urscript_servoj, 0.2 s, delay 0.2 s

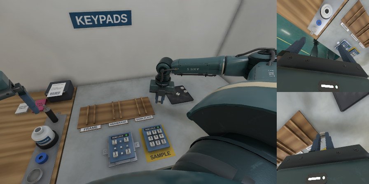R joints 65 81 -81 107 -99 75 74, 379 -422 69, 1 -1 -100, -74 -68 0, 17. L joints 100 29 -85 97 -80 99 -111, 452 95 273, 0 0 -100, 0 -100 0, 110. Torso joints 386. Base. Head -39 42. Camera 95 -52 541, 58 -46 -67, -62 -78 0
servoj([1.1280, 1.4224, -1.4217, 1.8727, -1.7300, 1.3122, 1.2965]) # right
rq_move(216) # right
servoj([1.7421, 0.5091, -1.4772, 1.6855, -1.3996, 1.7285, -1.9443]) # left
rq_move(0) # left
set_torso([0.386])
set_base([0.000, 0.000, 0.0000])
set_head([-0.6744, 0.7336])

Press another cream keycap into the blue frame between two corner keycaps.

servoj([1.1935, 1.3064, -1.5086, 2.0701, -1.8133, 1.3522, 0.9639]) # right
rq_move(235) # right
